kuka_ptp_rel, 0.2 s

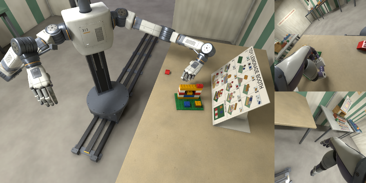R joints 76 59 -41 109 -112 100 -142, 540 -315 273, 0 0 -100, 100 0 0, 96, tips 15 -12 123, 21 106 124, 4 106 125, -13 107 122, -28 104 102. L joints 63 49 -40 45 103 -96 -87, 602 437 58, 3 -14 -99, -21 97 -14, 16, tips 17 -24 108, 18 -66 107, 6 -45 62, -10 -42 57, -22 -41 51. Torso joints 582. Base. Camera 1154 -161 838, -60 26 -76, 44 90 -3

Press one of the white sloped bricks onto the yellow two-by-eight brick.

R: PTP_REL {A1 -0.03, A2 -0.01, A3 -0.02, A4 -0.09, A5 -0.02, A6 -0.05, A7 -0.06}
L: PTP_REL {A1 -0.67, A2 2.35, A3 1.14, A4 6.60, A5 -0.86, A6 4.89, A7 11.10}
L: GRIP(1.5)
